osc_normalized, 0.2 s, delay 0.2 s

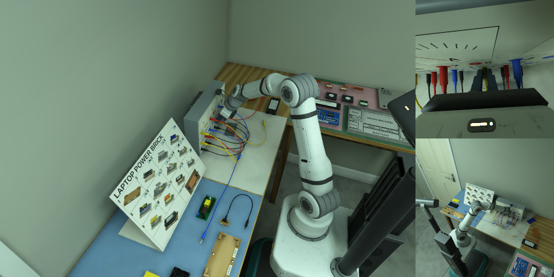R 568 -357 80, 50 -2 -87, -4 -100 0, 10. Base. Camera 225 673 965, 27 -68 -68, -94 -35 -1

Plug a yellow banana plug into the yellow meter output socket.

[-0.003, 0.000, 0.008, 0.000, 0.000, 0.000, 0.64, 0.000, 0.000, 0.000]
